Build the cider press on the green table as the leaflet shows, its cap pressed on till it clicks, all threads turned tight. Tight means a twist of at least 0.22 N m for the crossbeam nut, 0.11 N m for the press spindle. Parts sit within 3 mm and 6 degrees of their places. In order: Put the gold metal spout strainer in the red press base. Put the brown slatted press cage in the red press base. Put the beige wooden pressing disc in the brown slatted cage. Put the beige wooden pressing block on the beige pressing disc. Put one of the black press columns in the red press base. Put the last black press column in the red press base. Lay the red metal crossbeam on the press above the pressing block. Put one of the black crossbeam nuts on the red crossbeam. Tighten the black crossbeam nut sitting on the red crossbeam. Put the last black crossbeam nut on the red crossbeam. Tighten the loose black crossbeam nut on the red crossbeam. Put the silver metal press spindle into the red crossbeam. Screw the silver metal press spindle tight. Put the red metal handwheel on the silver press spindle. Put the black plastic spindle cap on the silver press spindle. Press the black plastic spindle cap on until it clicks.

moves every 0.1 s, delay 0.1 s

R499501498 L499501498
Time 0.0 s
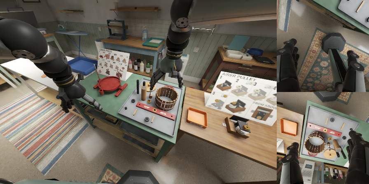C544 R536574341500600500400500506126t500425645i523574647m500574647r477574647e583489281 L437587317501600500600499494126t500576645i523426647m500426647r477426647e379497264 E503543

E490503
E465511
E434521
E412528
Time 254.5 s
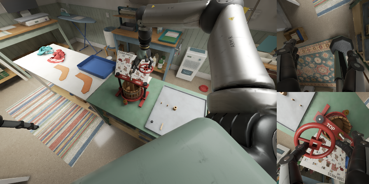C553 R507606389500600499403500477067t500455645i523579645m500540647r477580645e559517335 L378593270484598487577521560126t500576645i523426647m500426647r477426647e377494206 E476552

R441503502500498500500e424517497
R449504501e429523494
R462505499500499500500e440525491
R477504497e455522492
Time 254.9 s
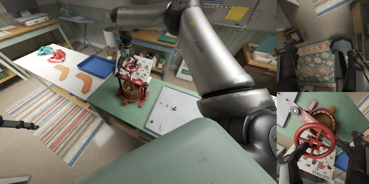C553 R482606392500600499404500474067t500455645i523579645m500540647r477580645e531520333 L378593270484598487577521560126t500576645i523426647m500426647r477426647e377494206 E476552

R493501496
hold
R505503494
hold
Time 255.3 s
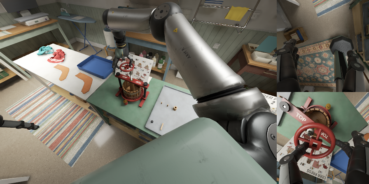C553 R475606393500600499404500472067t500455645i523579645m500540647r477580645e523522331 L378593270484598487577521560126t500576645i523426647m500426647r477426647e378493206 E476552

R507504492
R515506490499501500500
R519508490
R517509491499501501500
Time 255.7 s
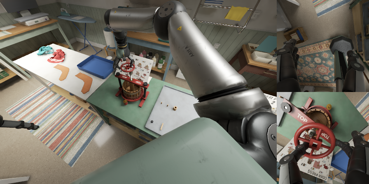C553 R477607392499600499404499473067t500455645i523579645m500540647r477580645e527521333 L378593270484598487577521560126t500576645i523426647m500426647r477426647e378494206 E476552

R510509493
R504510494
R500510495
R500510495
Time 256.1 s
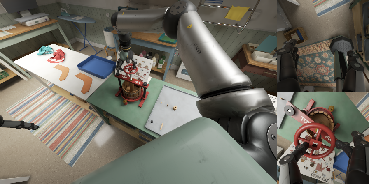C553 R481611391498600498404498474067t500455645i523579645m500540647r477580645e533522335 L378593270484598487577521560126t500576645i523426647m500426647r477426647e377494206 E476552

R501508495
hold
hold
hold
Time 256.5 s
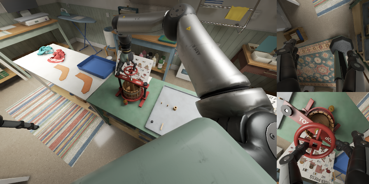C553 R482614390498600498404498474067t500455645i523579645m500540647r477580645e534523335 L378593270484598487577521560126t500576645i523426647m500426647r477426647e377494206 E476552

hold
R500501496500501499500
R500501496
R500502496
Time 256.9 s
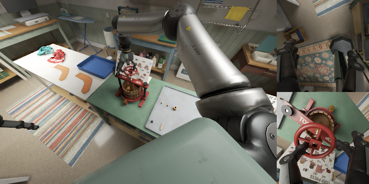C553 R481613391498600498403498474067t500455645i523579645m500540647r477580645e533523335 L378593270484598487577521560126t500576645i523426647m500426647r477426647e377494206 E476552

R501503495500501500500
R502504495
R502505495
hold
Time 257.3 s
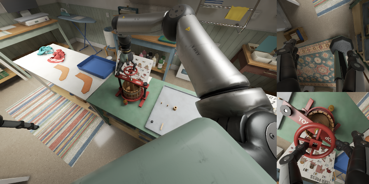C553 R481614391498600498403498475067t500455645i523579645m500540647r477580645e534524335 L378593270484598487577521560126t500576645i523426647m500426647r477426647e377494206 E476552

hold
hold
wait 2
R502502495
hold
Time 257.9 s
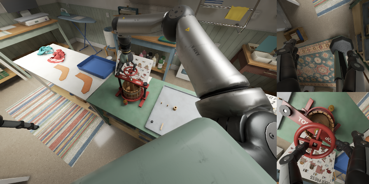C553 R481615391498600498403498475067t500455645i523579645m500540647r477580645e533524335 L378593270484598487577521560126t500576645i523426647m500426647r477426647e377494206 E476552

hold
hold
R501507496
R501512496
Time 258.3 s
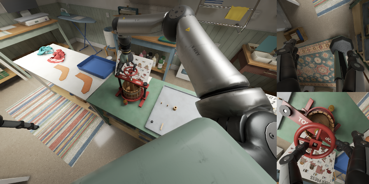C553 R481615391498600498403498475067t500455645i523579645m500540647r477580645e534524335 L378593270484598487577521560126t500576645i523426647m500426647r477426647e377494206 E476552

R502509496
R502503496
hold
hold
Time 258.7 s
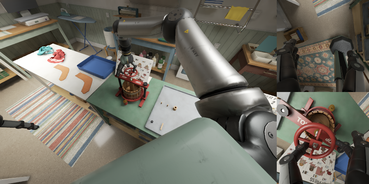C553 R481618391498600499403498475067t500455645i523579645m500540647r477580645e534526336 L378593270484598487577521560126t500576645i523426647m500426647r477426647e377494206 E476552

R502489495t500508500m500487499
R503475493t500491500i500523484m500496500r500522485
R508474485500498500500t500498500i500520487m500486498r500519488
R515483474500496500500t500507500i500510494m500478496r500509494
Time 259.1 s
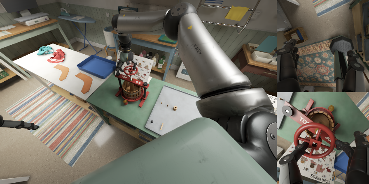C553 R482611389498600499403498474070t500451645i523590639m500539647r477590639e535523335 L378593269484598487577521560126t500576645i523426647m500426647r477426647e377494206 E476552

R524494463500494499500t500511500i500495504m500479495r500496503
R530502455500492499500t500512499i500493505m500484496r500494505
R529510455500491500500t500489499i500508493m500505503r500508493e540500500
R526518458499490500500t500490500m500506505
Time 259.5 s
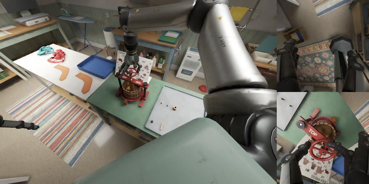C553 R493608374498600500407498464038t500460645i523591638m500516642r477593637e553517335 L378593270484598487577521560126t500576645i523426647m500426647r477426647e377494206 E476552

R523527461499488499500t500493500i500510492m500506504
R519530466500488499500t500503500
R510518481t500508500
Rt500511500
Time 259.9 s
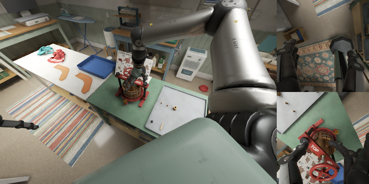C553 R502619359499600499414499449052t500453645i523602629m500523647r477597634e567520335 L378593270484598487577521560126t500576645i523426647m500426647r477426647e377494206 E476552

Rt500511500
R500500498500500500500t500512500 L500502498
Rt500512500
Rm500499500
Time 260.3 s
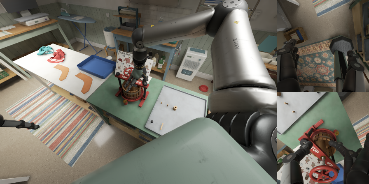C553 R503619359499600499414499449040t500465645i523603629m500523647r477597634e569520335 L378593270484598487577521560126t500576645i523426647m500426647r477426647e377493207 E476552

Rt500506498i500498502m500490497r500504497
R500503495t500502500i500500501m500500499r500505495
R504513489500498500500t500504500m500502501
R510525482501495500500t500505499i500499501m500497499r500502498
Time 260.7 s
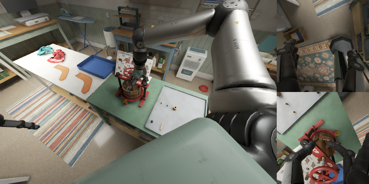C553 R503620358499600499414499449029t500472645i523603629m500519645r477600631e569521335 L378593270484598487577521560126t500576645i523426647m500426647r477426647e377493207 E476552

R516536474501492500500t500501500i500499500m500502501r500502499
R519542470500489499500t500501500i500502498
R519545469500486499500m500504501e511522503
R519546468500485500500e515529502
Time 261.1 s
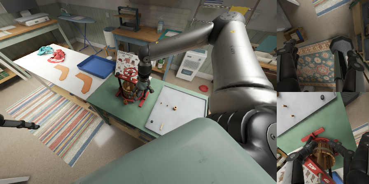C553 R510636348500600500422500437029t500475645i523600632m500521646r477603629e574528336 L378593270484598487577521560126t500576645i523426647m500426647r477426647e377493207 E476552

R519546467500484500500r500501499e519538501
R520545468501484499500e520543499
R520545468501485499500
R520545468500486500500e517536495 Le505494519
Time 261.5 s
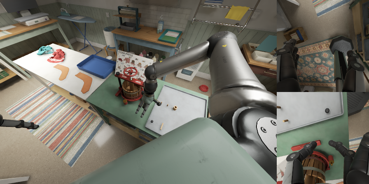C553 R519655334500600500439500420030t500475645i523601631m500523647r477601630e580542336 L378592270484598487577521560126t500576645i523426647m500426647r477426647e377493206 E476552

R519544468500487500500e517535493 L498500497
R518541471501490500500e515530492
R515533477501493500500e514525491
R510522484500495500500e513520491
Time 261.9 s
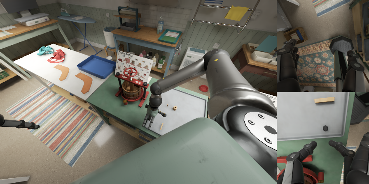C553 R528676321500600501455500411030t500475645i523601631m500523647r477601630e586561334 L378593270484598487577521560126t500576645i523426647m500426647r477426647e377494207 E476552

R504509492e509509494
Re506502496
R498500498
hold
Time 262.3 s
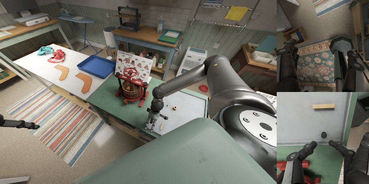C553 R530679319500600500457500410030t500475645i523601631m500523647r477601630e588564332 L378593270484598487577521560126t500576645i523426647m500426647r477426647e377494207 E476552

R499503498
R499511496
R499518494
R500521496
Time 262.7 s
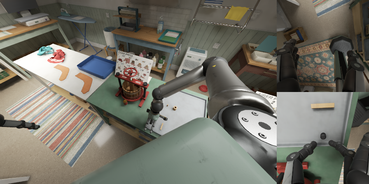C553 R529682318500600500457500410030t500475645i523601631m500523647r477601630e587565332 L378593270484598487577521560126t500576645i523426647m500426647r477426647e377494207 E476552

R500521498t500502500i500502498m500498500r500501499
R499518498i500501499m500497500
R499513498t500509498i500499500m500486496r500499500
Rt500501500i500502498m500499500r500502498
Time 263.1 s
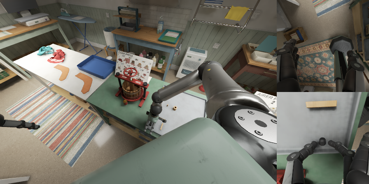C553 R529690318500600500457500410026t500476645i523600631m500521646r477601631e585570332 L378593270484598487577521560126t500576645i523426647m500426647r477426647e377494207 E476552

Rt500500501i500504496r500503497
Rt500499501i500504496r500503498
Rt500501501m500499501r500503497
Rt500505500m500496500
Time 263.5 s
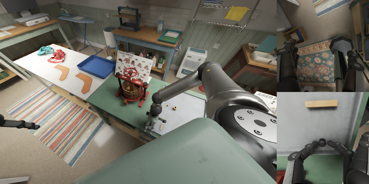C553 R529691318499600500457500410023t500478645i523599633m500519647r477601631e585571332 L378593270484598487577521560126t500576645i523426647m500426647r477426647e377494207 E476552

Rt500505500m500495500
Rt500506500m500495500
R500501498t500502499m500497499
Rt500512495i500503498m500482492r500497503
Rt500521490i500499500m500468483r500494505
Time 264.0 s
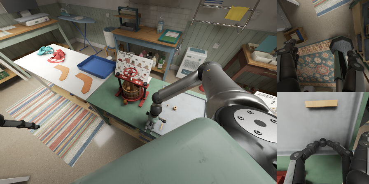C553 R529691318499600500457500410017t500482646i523598633m500516647r477602629e585571332 L378593270484598487577521560126t500576645i523426647m500426647r477426647e377494207 E476552

Rt500526487i500496503m500462477r500494505
R499500499t500525487i500494505r500494505
R499497498t500522489i500493505m500468482r500494505
R499494498t500516493i500493505m500476488r500493505
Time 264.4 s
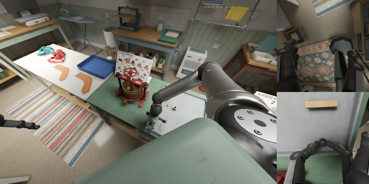C553 R530691318500600500457500410012t500484644i523595635m500514646r477596634e585571332 L378593270484598487577521560126t500576645i523426647m500426647r477426647e377494207 E476552

R499490498t500511496i500493504m500482493r500493505
R499487499i500493504r500495504
R499486498500500499500r500495503
R499488498i500494503r500498501
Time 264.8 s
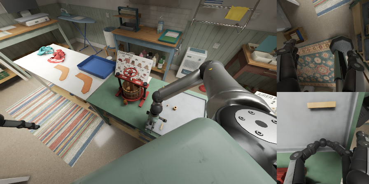C553 R530687318499600500457500410013t500483644i523587641m500515646r477589640e586569332 L378593270484598487577521560126t500576645i523426647m500426647r477426647e377494207 E476552

hold
Ri500496502m500481492r500505497
Ri500496502
hold
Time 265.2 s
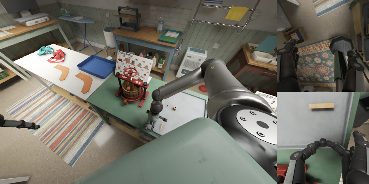C553 R529684318500600500457500410013t500483645i523581644m500515646r477584643e587567332 L378593270484598487577521560126t500576645i523426647m500426647r477426647e377494207 E476552

R498497500
R494487507
R489475514e499480505
R484464521
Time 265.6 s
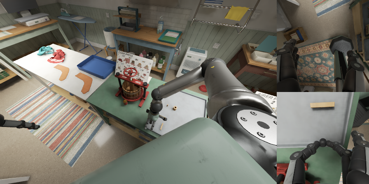C553 R528680321500600500457500410013t500483645i523578645m500515646r477589640e586563333 L378593270484598487577521560126t500576645i523426647m500426647r477426647e377494207 E476552

R480457527500499500500
R479454529t500514495m500479490
R479454528501499499500t500516493m500475487
R479454528501499499500t500519492m500471485e490472504
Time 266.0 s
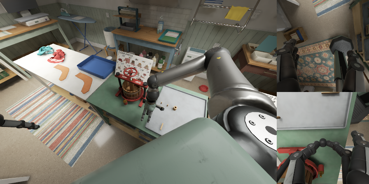C553 R521663331500600500458500409013t500483645i523578645m500515646r477589640e584554335 L378593270484598487577521560126t500576645i523426647m500426647r477426647e377494207 E476552

R480455528t500522490m500468482e490472504
R479454529500499500500t500519492i500499500m500472486e487473503
R479455528500498500500t500512495i500498501m500481492r500499501e482469502
R479454528t500511495m500482492e478463500
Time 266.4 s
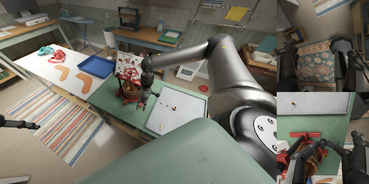C553 R512644345500600501460501408012t500484645i523578645m500514646r477589640e578543337 L378594270484598487577521560126t500576645i523426647m500426647r477426647e376494207 E476552

R479453528501499499500t500511496e478463498
R479453528501498500500i500500499r500501499e476464496
R480455528e473469496
R479457530501499499500i500501499r500499500e471476497
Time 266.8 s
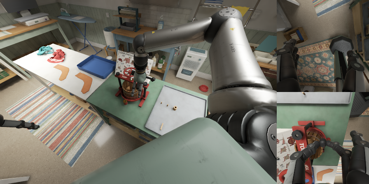C553 R504622359500600502462501407013t500483645i523576646m500514646r477587641e569524336 L378593270484598487577521560126t500576645i523426647m500426647r477426647e377494206 E476552

R478463531501499499500t500512495r500497502e466485499
R477477531t500513495m500481492r500496502e463496501
R475488534500499500500t500512495m500482492r500496502e455503502
R473498538t500514494m500479490r500498501e446510502
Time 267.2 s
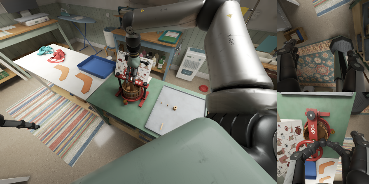C553 R494606374501600502463502407013t500483645i523577645m500514646r477585642e556515334 L378593270484598487577521560126t500576645i523426647m500426647r477426647e377494207 E476552

R473503539t500513495m500481492r500497501e439517500
R479506530t500515493m500477489
R486505518t500518492m500473486
R494502506t500519491m500472485r500497501
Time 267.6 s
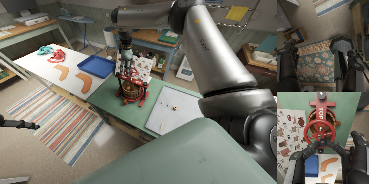C553 R484606391501600501464502407013t500483645i523577645m500514646r477581644e535519334 L378593270484598487577521560126t500576645i523426647m500426647r477426647e377494206 E476552

R500502498501500500500t500513495i500499501m500480491r500495502
Rt500511496m500482493r500497501
Rm500482492
R503503495i500501500
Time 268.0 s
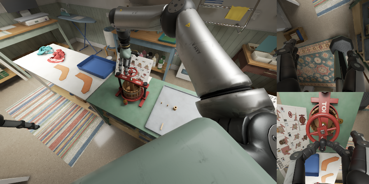C553 R482607394501600502465503406013t500483645i523577646m500514646r477577645e531520334 L379593270484598487577521560126t500576645i523426647m500426647r477426647e377494206 E476552

R508504493501500499500
R512505492502500499500
R511507493502500500500
R507508494
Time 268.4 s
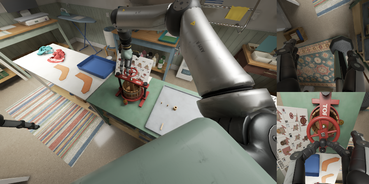C553 R484607393501600504465505406013t500483645i523578645m500514646r477577645e536519334 L378593270484598487577521560126t500576645i523426647m500426647r477426647e378494206 E476552

R502509495
R500509496
hold
hold
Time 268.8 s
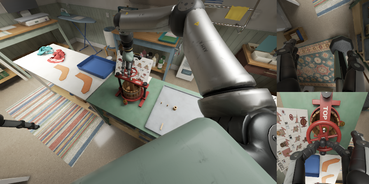C553 R485611392501600505465505406013t500483645i523578645m500514646r477577645e538520335 L378593270484598487577521560126t500576645i523426647m500426647r477426647e377494206 E476552

hold
hold
hold
R500503496
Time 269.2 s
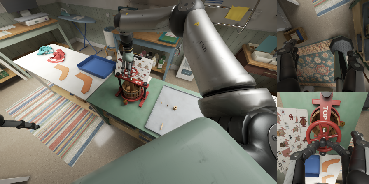C553 R486611392501600505465505406013t500483645i523578645m500514646r477577645e539520335 L378593270484598487577521560126t500576645i523426647m500426647r477426647e377494206 E476552

R500505496
R500505497
R501504497
R501503496
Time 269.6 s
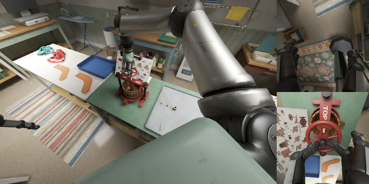C553 R486612392501600505465505406013t500483645i523578645m500514646r477577645e539521335 L378593270484598487577521560126t500576645i523426647m500426647r477426647e377494206 E476552

Rt500513495m500480491r500501500
Rt500516493m500476488
Rt500512495m500482492
Rr500499500
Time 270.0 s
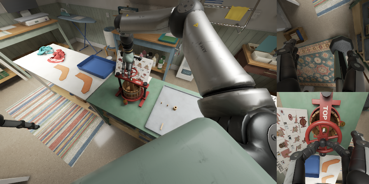C553 R486612392501600505465505406013t500483645i523578645m500514646r477578645e539521336 L378593270484598487577521560126t500576645i523426647m500426647r477426647e377494207 E476552

R501504496
R501508496
R501510497
R501509497
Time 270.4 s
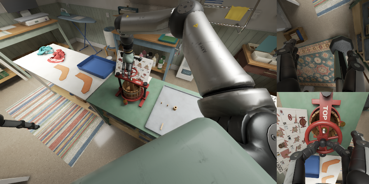C553 R486614392501600505465505406013t500483644i523578645m500514646r477577645e539522336 L378593270484598487577521560126t500576645i523426647m500426647r477426647e377494207 E476552

R501509497t500514494m500478490r500501500
R501509497t500517493m500475488
Rt500520491m500472486
Rt500522490m500469484
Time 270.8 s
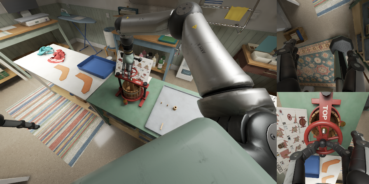C553 R485614393500600505465505406012t500483644i523578645m500514645r477578645e538523337 L378593270484598487577521560126t500576645i523426647m500426647r477426647e377494208 E476552

R501507497t500526487m500465480
R501502497
R501497497
R501497497m500464479
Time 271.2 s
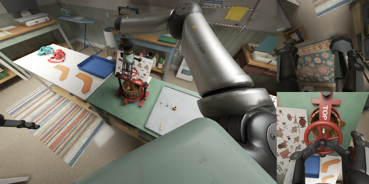C553 R485614393501600505465505406012t500484644i523578645m500514645r477578645e538523336 L378593270484598487577521560126t500576645i523426647m500426647r477426647e377494207 E476552

R501498496
Rt500522489m500466481
Rt500521490m500467482r500499500
Rt500515494i500498501m500475489r500496501
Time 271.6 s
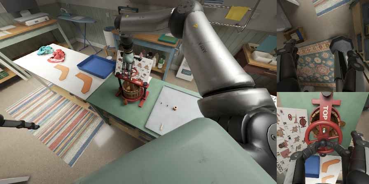C553 R486613392501600505465505406012t500485644i523578645m500514645r477578645e539522336 L378593270484598487577521560126t500576645i523426647m500426647r477426647e377494206 E476552

R501505496t500510496m500482493r500497501
R501509496i500499500r500500501
R501511497r500502500
R501512497t500513495m500480492
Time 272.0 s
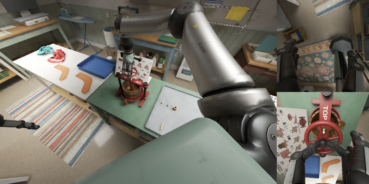C553 R486614392501600505465505406013t500484644i523576646m500515646r477575646e539522336 L378593270484598487577521560126t500576645i523426647m500426647r477426647e377494206 E476552

R501513497t500516493i500501499m500477490r500501499
R501512498t500519492m500474488
Rt500522490m500471486
Rt500524488i500501500m500468483
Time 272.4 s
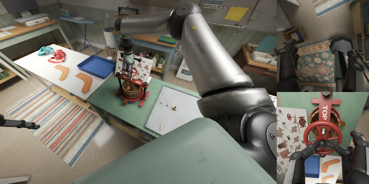C553 R485615393500600505465505406012t500483644i523577645m500513644r477577645e538523337 L378593271484598487577521560126t500576645i523426647m500426647r477426647e377494208 E476552

Rt500526487m500465481
hold
hold
R502507498
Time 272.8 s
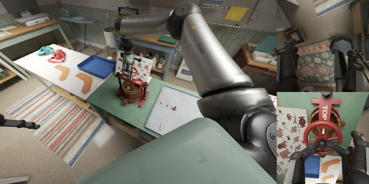C553 R485615393500600505465505406012t500483644i523578645m500513644r477577645e538523337 L378593271484598487577521560126t500576645i523426647m500426647r477426647e377494208 E476552

R502504498
R501500497
R501498497
R501498496
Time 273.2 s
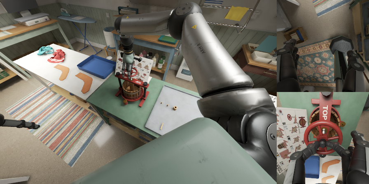C553 R486614392501600505465505406012t500484644i523578645m500514645r477577645e538523336 L378593270484598487577521560126t500576645i523426647m500426647r477426647e377493207 E476552

R501498496m500463478
Rt500523488m500462476
hold
R501502496
